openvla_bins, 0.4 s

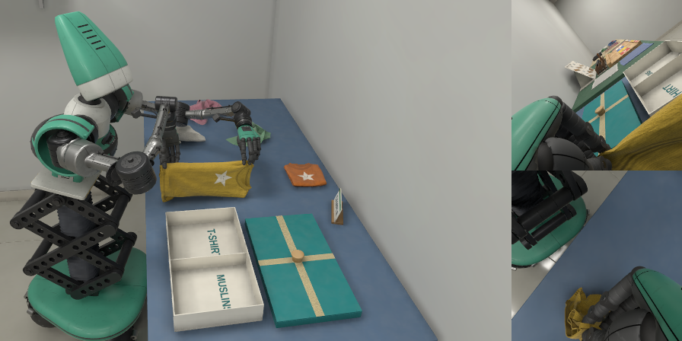R -320 -17 1597, 8 99 -10, -21 11 97, 0, tips 16 39 124, 22 53 126, 2 49 125, -13 47 122, -27 49 109. L -38 -34 1667, 5 100 4, -24 -3 97, 0, tips 15 -38 126, 22 -53 127, 1 -52 126, -13 -47 122, -27 -48 109. Base. Camera 990, 7 -85 -52

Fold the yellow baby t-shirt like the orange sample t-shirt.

126 131 137 125 129 127 0 128 128 128 128 128 128 128 128 128 128 128 128 128 128 128 126 131 136 128 129 129 0 128 128 128 128 128 128 128 128 128 128 128 128 128 128 128 128 128 128
